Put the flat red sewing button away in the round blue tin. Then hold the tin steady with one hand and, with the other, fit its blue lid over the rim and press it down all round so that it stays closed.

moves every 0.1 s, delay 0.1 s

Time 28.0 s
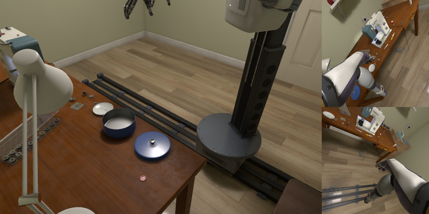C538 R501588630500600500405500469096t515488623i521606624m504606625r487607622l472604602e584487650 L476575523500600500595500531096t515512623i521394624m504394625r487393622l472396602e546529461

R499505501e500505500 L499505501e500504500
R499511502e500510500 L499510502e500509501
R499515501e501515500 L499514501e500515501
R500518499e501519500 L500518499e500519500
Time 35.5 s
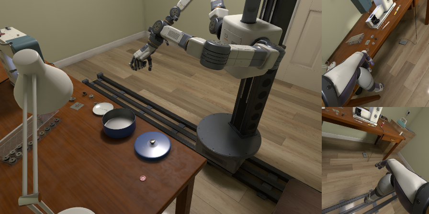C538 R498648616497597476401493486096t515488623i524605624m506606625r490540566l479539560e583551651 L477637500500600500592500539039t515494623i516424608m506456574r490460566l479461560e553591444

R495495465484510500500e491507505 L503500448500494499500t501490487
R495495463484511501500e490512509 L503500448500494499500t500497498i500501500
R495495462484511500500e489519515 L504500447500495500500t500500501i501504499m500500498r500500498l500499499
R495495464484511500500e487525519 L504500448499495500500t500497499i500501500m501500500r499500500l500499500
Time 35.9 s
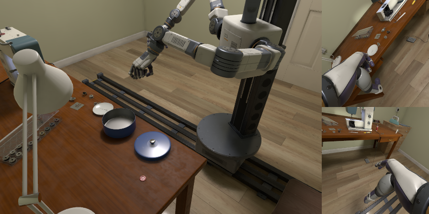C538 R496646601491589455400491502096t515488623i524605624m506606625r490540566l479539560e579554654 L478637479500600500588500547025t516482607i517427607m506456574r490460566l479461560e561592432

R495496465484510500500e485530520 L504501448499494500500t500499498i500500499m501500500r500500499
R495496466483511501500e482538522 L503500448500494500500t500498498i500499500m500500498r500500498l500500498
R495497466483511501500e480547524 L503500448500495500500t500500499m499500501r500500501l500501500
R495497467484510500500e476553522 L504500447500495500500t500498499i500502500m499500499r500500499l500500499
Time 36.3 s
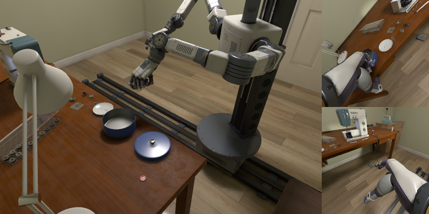C538 R493644585483577438402493519096t515488623i524605624m506606625r490540566l479539560e573565662 L480638457500600500585500553024t516481607i517428607m507456573r490460565l479460559e570594422

R496498468484510500500e473558518 L504500448500494500500m500500498r500499498l500500499
R494497469485509500500e471566514 L503500450500494500500i500502500r500500497l501499498
R494498474490506501500e475572510 L503501462500496500500t501499500i500499501m500500502r500500502l500500501
R494498483495504501500e483584506 L502500474499497500500r500500502
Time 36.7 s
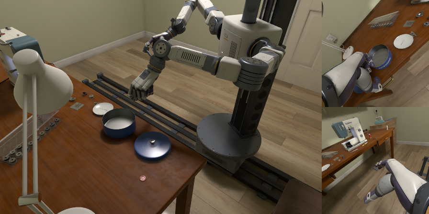C538 R491642571473561426406498533096t515488623i524605624m506606625r490540566l479539560e562589669 L481637436500600500580500560021t516479606i517430607m506456571r490459563l479461557e577595416

R497498486498502500500e488595498 L501500483499498500500r500500502
R499498484e485585487 L501499484500498500500r500500501
R500499481499500500500 L501501483500498500500
R499498479 L501501480500498500500
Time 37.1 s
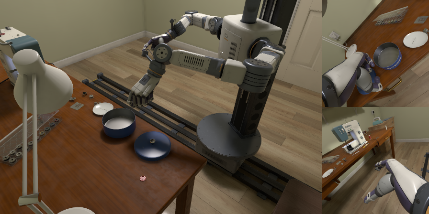C538 R489641565470558424407500537096t515488623i524605624m506606625r490540566l479539560e556624669 L481637427500600500578500563021t517478606i517429608m506456574r490460565l478461559e580596414

R496497469 L502500470500497500500
R493496456 L503499458500496500500
R491495446 L503501449500495500500
R491496443e455532431 L504502447500494500500
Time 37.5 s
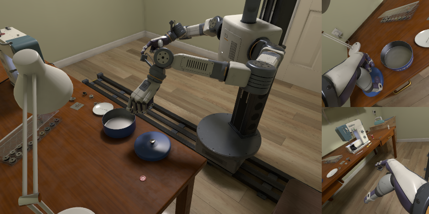C538 R487639552470557424407500537096t515488623i524605624m506606625r490540566l479539560e543646653 L482637415500600500575500566021t517478606i517429608m506456574r490460566l478461559e582597412

R492497443e462521433 L504500447500494501500
R492498445e469514436 L504499448500494501500
R492499445e475509439 L504499448499495500500
R491500445e480505442 L504501448499495500500
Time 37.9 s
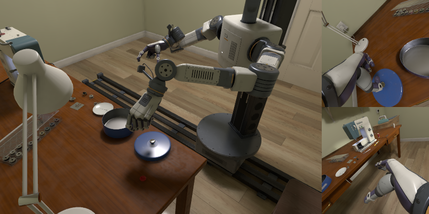C538 R484638529470557424407500537096t515488623i524605624m506606625r490540566l479539560e526657626 L483638393500600501570500572021t517478606i517429608m506456574r490460566l478461559e584598411

R492500446e485502445 L503504449500494500500
R492501446e488499447 L504508449500493500500
R491502445e491497448 L503517455499494501500
R491502445e494495450 L502525461499495501500
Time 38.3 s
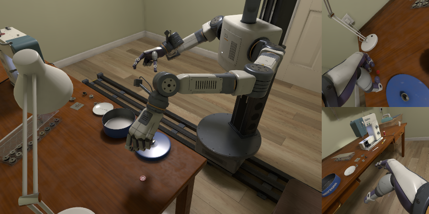C538 R480638507470558424407500537096t515488623i524605624m506606625r490540566l479539560e519658603 L485639372501600501564499577021t517478606i517429608m506456574r490460566l478461559e580600413

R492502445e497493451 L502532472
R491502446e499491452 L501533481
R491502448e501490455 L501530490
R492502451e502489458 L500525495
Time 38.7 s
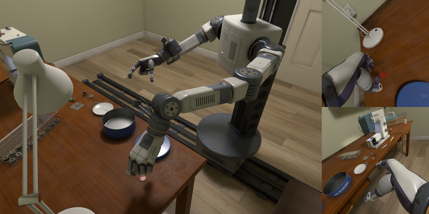C538 R476639484470558424407500537096t515488623i524605624m506606625r490540566l479539560e517655582 L486651359500600500560500580021t517478606i517429608m506456574r490460566l478461559e574606416

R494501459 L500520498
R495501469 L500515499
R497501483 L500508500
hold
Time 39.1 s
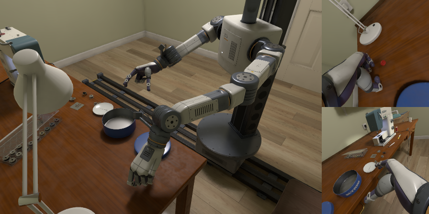C538 R473640466470558424407500537096t515488623i524605624m506606625r490540566l479539560e518651567 L486660357500600500560500580021t517478606i517429608m506456574r490460566l478461559e574610417

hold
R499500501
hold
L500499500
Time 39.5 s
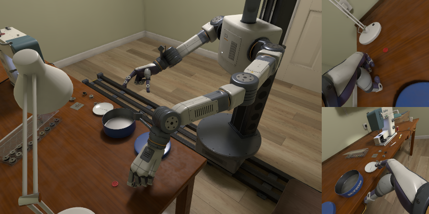C538 R473640465470557424407500537096t515488623i524605624m506606625r490540566l479539560e519650566 L486660358500600500560500580021t517478606i517429608m506456574r490460566l478461559e574611417

L500492500
L500482500
L499471500
L499465500
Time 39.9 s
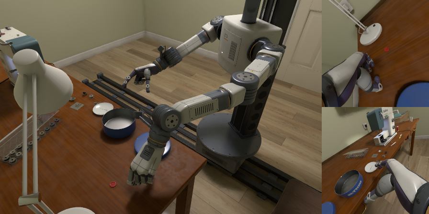C538 R473640465470557424407500537096t515488623i524605624m506606625r490540566l479539560e519650566 L486657357500600500560500580021t517478606i517429608m506456574r490460566l478461559e574609417

L500466501
L501471500
L501477500
L500483500
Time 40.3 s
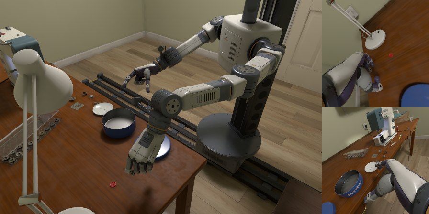C538 R473640465470557424407500537096t515488623i524605624m506606625r490540566l479539560e519650566 L486644358500600500560500580021t517478606i517429608m506456574r490460566l478461559e572603418

L500490500
hold
hold
hold
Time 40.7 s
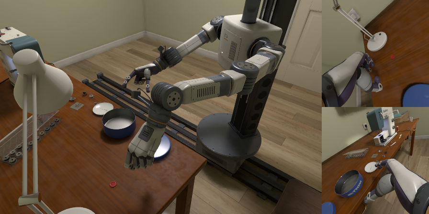C538 R473640465470557424407500537096t515488623i524605624m506606625r490540566l479539560e519650566 L486639358500600500560500580021t517478606i517429608m506456574r490460566l478461559e571601419

hold
hold
L499500499
hold
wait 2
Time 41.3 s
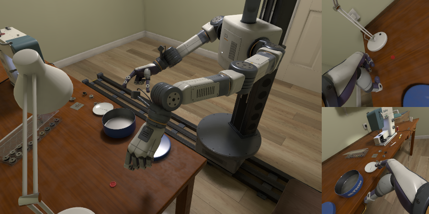C538 R473640465470557424407500537096t515488623i524605624m506606625r490540566l479539560e519650566 L485639357500600500560500580021t517478606i517429608m506456574r490460566l478461559e570601420

hold
B501500493
B501498480
B502496464
L499499503 B503495450
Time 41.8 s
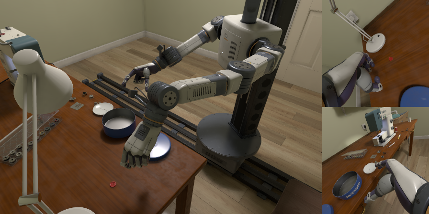C538 R471640468468557425408500539096t515488623i524605624m506606625r490540566l479539560e519650569 L481639361500600500562500578021t517478606i517429608m506456574r490460566l478461559e567601422

B504494440
B505494433
B505494431
B505494432
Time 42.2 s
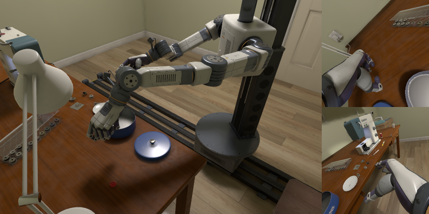C538 R458640499455557431416500555096t515488623i524605624m506606625r490540566l479539560e523650589 L449639391500600500575500566021t517478606i517429608m506456574r490460566l478461559e544601435

B505495437
B504496447
B503497459
B502498475
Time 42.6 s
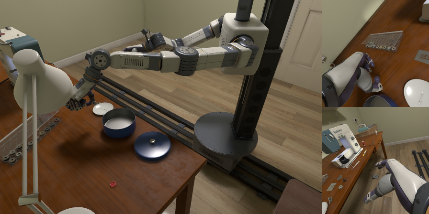C538 R449640533443557441428500569096t515488623i524605624m506606625r490540566l479539560e530650609 L420639429500600500586500551021t517478606i517429608m506456574r490460566l478461559e523601454

L500500498500500500500
hold
hold
hold
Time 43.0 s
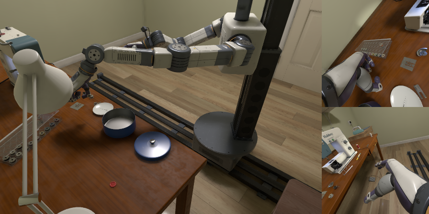C538 R448640541441557444431500573096t515488623i524605624m506606625r490540566l479539560e533650613 L415639438500600500588500547021t517478606i517429608m506456574r490460566l478461559e518601460

hold
L507501490500498500500
L514502478500496500500
L522502465500494500500
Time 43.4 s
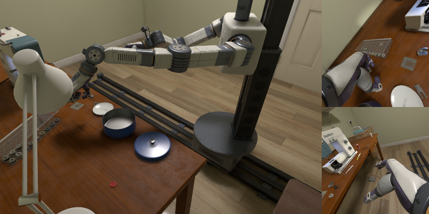C538 R448640541441557444431500573096t515488623i524605624m506606625r490540566l479539560e532650613 L415639437500600500588500548021t517478606i517429608m506456574r490460566l478461559e519601457

L526502460500493500500
L530502455500492500500
L532503453501491500500
L532504451500491500500
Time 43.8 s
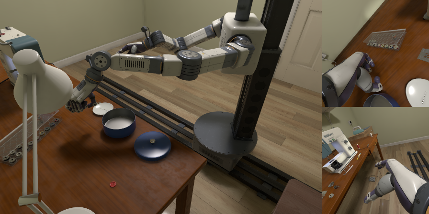C538 R448640540440557444431500573096t515488623i524605624m506606625r490540566l479539560e532650613 L425640421500600499583500556021t517478606i517429608m506456574r490460566l478461559e528601443

L531504451500491500500
L531503453500491500500
L532503452500491500500
L532503452500491500500
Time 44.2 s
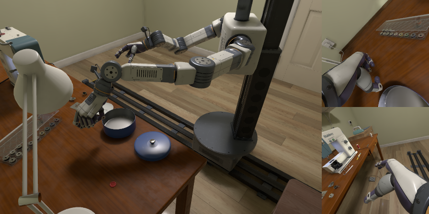C538 R448640540441557444431500573096t515488623i524605624m506606625r490540566l479539560e532650613 L438642401500600500575500566021t517478606i517429608m506456574r490460566l478461559e538603431

L531503453500491500500
L531503453500491500500
L531504452500492500500
L531506453500492500500
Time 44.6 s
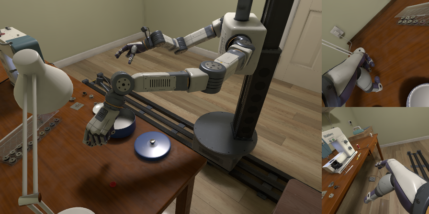C538 R448640540440557444431500573096t515488623i524605624m506606625r490540566l479539560e532650613 L451643381500600500565500576021t517478606i517429608m506456574r490460566l478461559e546604425

L529510456500492500500
L525516462500492500500
L520521469500492500500
L515524478
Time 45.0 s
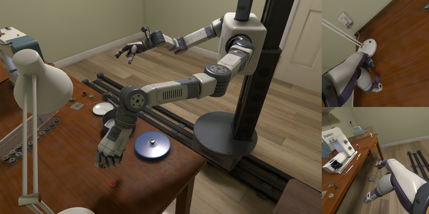C538 R449640540440557444431500573096t515488623i524605624m506606625r490540566l479539560e532650613 L463647363500600500557500582021t517478606i517429608m506456574r490460566l478461559e550606423

L509524486
L504521493
L501516497
L500509500
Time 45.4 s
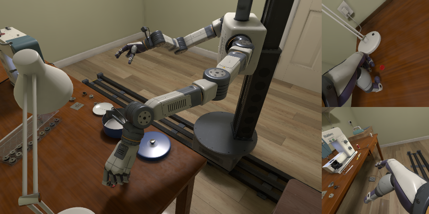C538 R448640540440557444431500573096t515488623i524605624m506606625r490540566l479539560e532650613 L467657356500600500553500585021t517478606i517429608m506456574r490460566l478461559e550609422

hold
hold
hold
hold
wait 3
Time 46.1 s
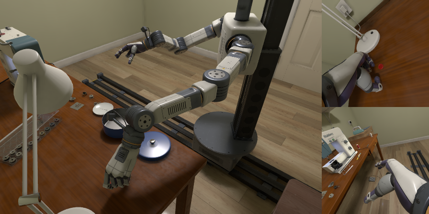C538 R448640540440557444431500573096t515488623i524605624m506606625r490540566l479539560e532650613 L467659356500600500553500585021t517478606i517429608m506456574r490460566l478461559e550610422

L500500499
hold
L500500500
hold
L500498500
L500490500
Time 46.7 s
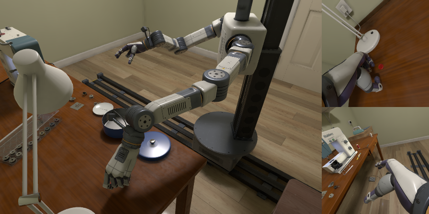C538 R448640540440557444431500573096t515488623i524605624m506606625r490540566l479539560e532650613 L467659356500600500553500585021t517478606i517429608m506456574r490460566l478461559e550610422

L500480500
L500470500
L500465500
L500467500
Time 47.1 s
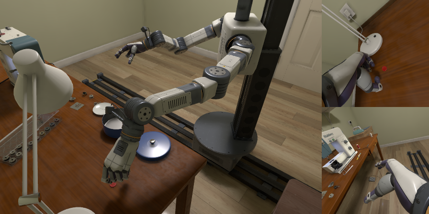C538 R448640540440557444431500573096t515488623i524605624m506606625r490540566l479539560e532650613 L467650356499600500553500585021t517478606i517429608m506456574r490460566l478461559e549607423

L500472500
L500479501
L500485500
L500492500
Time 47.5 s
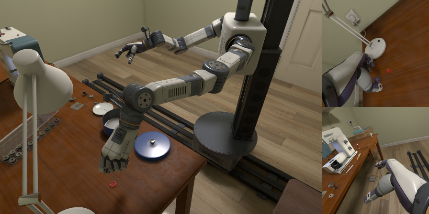C538 R448640540440557444431500573096t515488623i524605624m506606625r490540566l479539560e532650613 L467639356500600500553500585021t517478606i517429608m506456574r490460566l478461559e547602424

L500497500
hold
hold
hold
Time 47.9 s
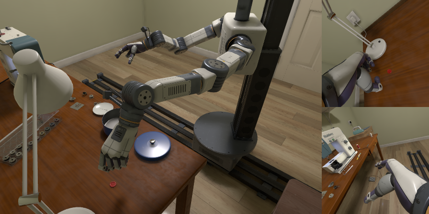C538 R448640540440557444431500573096t515488623i524605624m506606625r490540566l479539560e532650613 L468638356500600500553500585021t517478606i517429608m506456574r490460566l478461559e547601425

B500501499
B499502490
B495503474
L499499501 B492505456
B491506444
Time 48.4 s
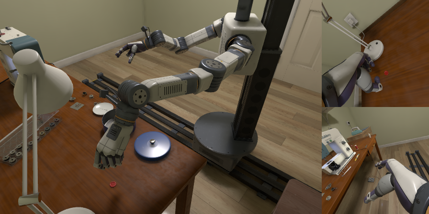C538 R449640545439557446434500575096t515488623i524605624m506606625r490540566l479539560e536650615 L462638360500600501556500583021t517478606i517429608m506456574r490460566l478461559e543602427

B490506441
B490505444
B492504454
B495503469
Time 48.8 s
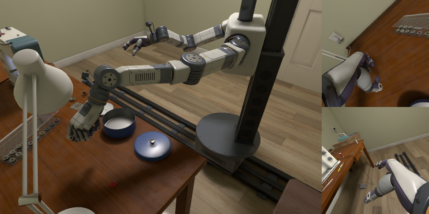C538 R455640571430557457447500585096t515488623i524605624m506606625r490540566l479539560e552650625 L435638387500600500569500572021t517478606i517429608m506456574r490460566l478461559e527601439

hold
L500501498500500500500
hold
L500500500
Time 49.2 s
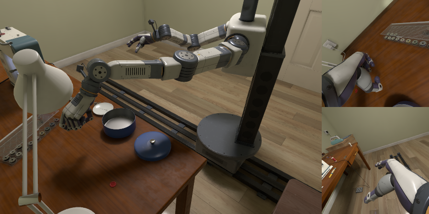C538 R458640579428557461452500588096t515488623i524605624m506606625r490540566l479539560e558650628 L428638396500600500573500568021t517478606i517429608m506456574r490460566l478461559e522601443

hold
hold
hold
L507501492500498500500
L514503483500497500500
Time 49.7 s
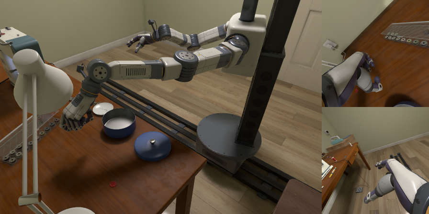C538 R458640579428557461452500588096t515488623i524605624m506606625r490540566l479539560e557650628 L428638396500600500573500568021t517478606i517429608m506456574r490460566l478461559e523601443

L522505472500495500500
L527506466500494500500
L531507462500493500500
L532507461500493500500
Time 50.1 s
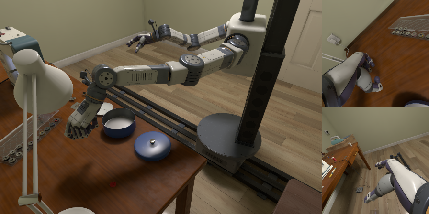C538 R458640579428557461452500588096t515488623i524605624m506606625r490540566l479539560e557650628 L436639386500600500568500573021t517478606i517429608m506456574r490460566l478461559e528603436

L533507460500493500500
L533508460500493500500
L531512462500493500500
L529517464500493500500
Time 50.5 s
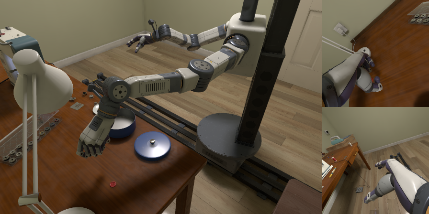C538 R458640579428557461452500588096t515488623i524605624m506606625r490540566l479539560e557650628 L449642369500600500561500579021t517478606i517429608m506456574r490460566l478461559e536605430

L523521471500494500500
L518523477500495500500
L512523485
L507522491
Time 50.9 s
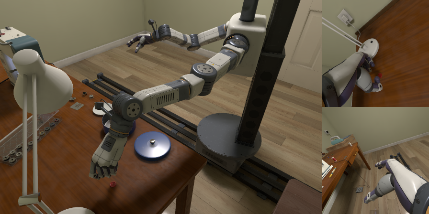C538 R458640579428557461452500588096t515488623i524605624m506606625r490540566l479539560e557650628 L459650357500600500554500584021t517478606i517429608m506456574r490460566l478461559e538608428

L504519496
L501514498
L501508499
hold
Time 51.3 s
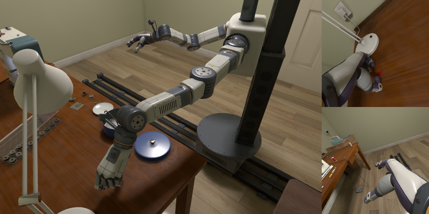C538 R458640579428557461452500588096t515488623i524605624m506606625r490540566l479539560e557650628 L462658354500600500553500585021t517478606i517429608m506456574r490460566l478461559e539610427

L500500501
hold
hold
L500501500
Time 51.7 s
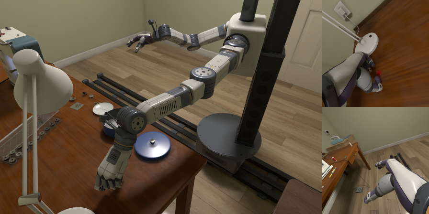C538 R458640579428557461452500588096t515488623i524605624m506606625r490540566l479539560e557650628 L462659354500600500553500585021t517478606i517429608m506456574r490460566l478461559e539611427

L500504500
L501506501
L501506501
L501506500
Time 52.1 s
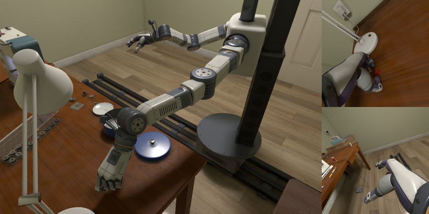C538 R457640579428557461452500588096t515488623i524605624m506606625r490540566l479539560e557650628 L462661354500600500553500585021t517478606i517429608m506456574r490460566l478461559e539611427

L500506501
L499506501
L500506500
L500506500
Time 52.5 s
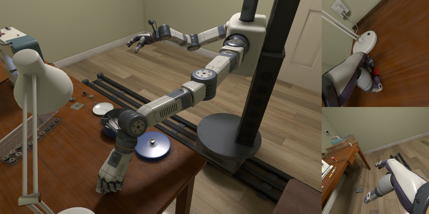C538 R458640579428557461452500588096t515488623i524605624m506606625r490540566l479539560e557650628 L462663355500600500553500585021t517478606i517429608m506456574r490460566l478461559e540612426

L500506500
L500506500
L500499500
hold
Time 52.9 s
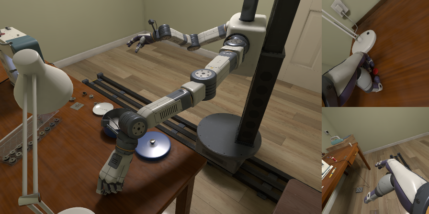C538 R458640579428557461452500588096t515488623i524605624m506606625r490540566l479539560e557650628 L462664355499600500553500585021t517478606i517428607m506456574r490460566l478461559e540612426

Li500499501
hold
hold
hold
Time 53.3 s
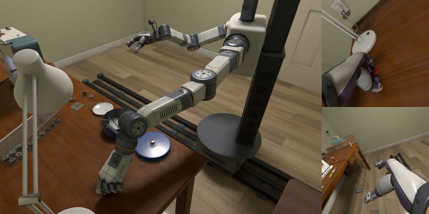C538 R458640579428557461452500588096t515488623i524605624m506606625r490540566l479539560e557650628 L462664354500600500553500585021t517478606i517428608m506456574r490460566l478461559e540612426

Lt500495500i500505500
hold
Li500505500
Li500505500
Li501505500
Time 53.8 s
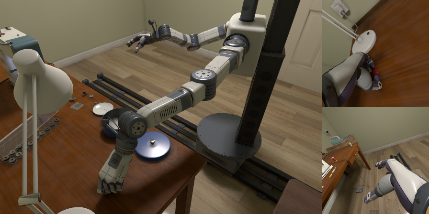C538 R458640579428557461452500588096t515488623i524605624m506606625r490540566l479539560e557650628 L462664354500600500553500585014t517474606i517433608m506456574r490460566l478461559e540612426

Lt501499500i501505500
Lt501497500i501505500
Lt500496500i500505500
Lt500496500i500505500
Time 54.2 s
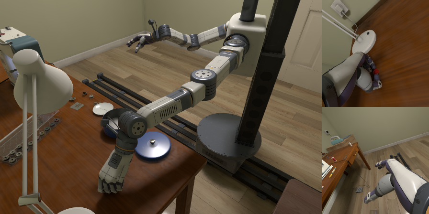C538 R458640579428557461452500588096t515488623i524605624m506606625r490540566l479539560e557650628 L462664354500600500553500585009t518472606i518438608m506457574r490460566l478461559e540612426

L500501500t500500499i500501499
Lt500498498i501504497m500500498r500500498l501500499
Lt500497498m500500497r500500497l501500497
Li501505498m500500497
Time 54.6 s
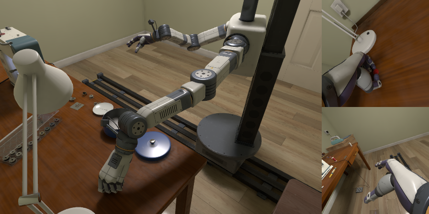C538 R458640579428557461452500588096t515488623i524605624m506606625r490540566l479539560e557650628 L462664354500600500553500585009t517471606i518439608m506456573r490460565l479461559e540612426

Lt500497499m500500497r500500497
Lm500500497r500500497l500500498
Lm500500497l500500498
Lm500500497r500500497l500499498
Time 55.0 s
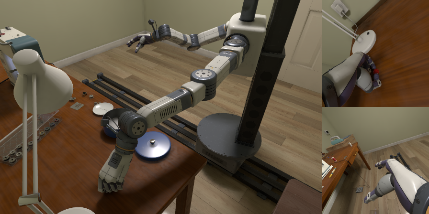C538 R458640579428557461452500588096t515488623i524605624m506606625r490540566l479539560e557650628 L462664355500600500553500585008t518470607i518438608m506456569r490460561l479461555e540612426

hold
Lm500500497r500499498l500499498
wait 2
L500497500m500499499r499499499l500499499
L500492500
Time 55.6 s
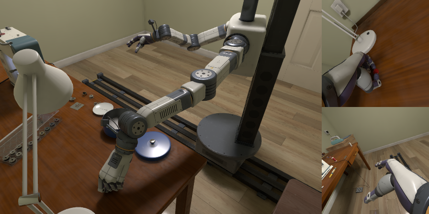C538 R458640579428557461452500588096t515488623i524605624m506606625r490540566l479539560e557650628 L462664355500600500553500585008t518470607i518438608m506456565r491459558l478459553e540612426

L500483499
L500474501500501500500
L499465505500502500500
L499461511499503500500
